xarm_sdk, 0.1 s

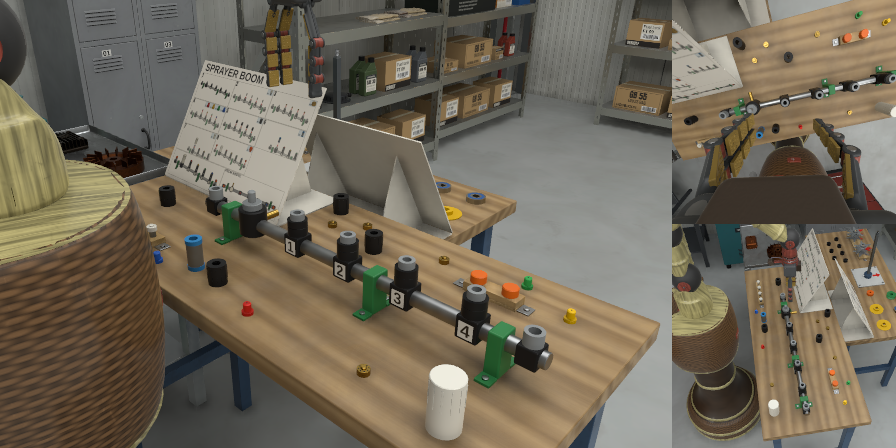R 480 48 339, 0 -1 -100, 4 -100 1, 93. Base. Camera -4 -799 558, 50 75 -43, 83 -55 0
arm.set_servo_cartesian([480.5, 47.7, 338.7, 179.4, 0.0, 2.1])
arm.set_gripper_position(598)
base.move(0.0, 0.0, 0.0)

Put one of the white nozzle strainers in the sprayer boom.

arm.set_servo_cartesian([454.6, 91.9, 311.2, 180.1, 0.1, 3.1])
arm.set_gripper_position(341)
base.move(0.0, -0.1, 0.0)
